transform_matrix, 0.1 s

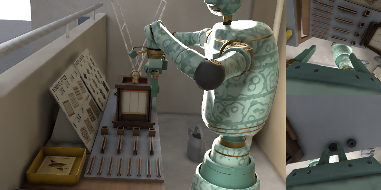R 405 -231 790, 1 0 -100, 3 -100 0, 23. L 392 298 1044, 0 0 -100, 5 -100 0, 110. Base. Camera 397 1537 1415, 3 -95 -31, -100 -4 4
right matrix: 0.999 0.032 0.008 0.405 0.032 -0.999 -0.001 -0.231 0.008 0.001 -1.000 0.790; gripper: 0.023
left matrix: 0.999 0.049 -0.002 0.392 0.049 -0.999 -0.003 0.298 -0.002 0.003 -1.000 1.044; gripper: 0.110
base: 0.000 0.000 0.000

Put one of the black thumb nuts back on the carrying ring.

right matrix: 0.999 0.032 0.009 0.405 0.032 -0.999 0.000 -0.231 0.009 0.001 -1.000 0.795; gripper: 0.020
